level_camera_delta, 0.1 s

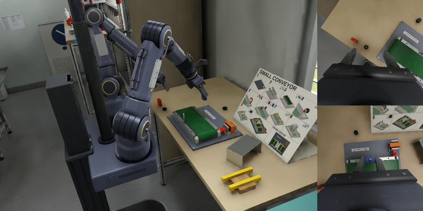R 170 598 1201, 47 87 14, 32 -2 -95, 29. L -52 615 1358, 30 89 35, 76 0 -66, 82. Base. Camera 789, -5 47 88, 99 11 0

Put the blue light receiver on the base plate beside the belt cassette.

R500505498500500500471 L500500499 B500500500
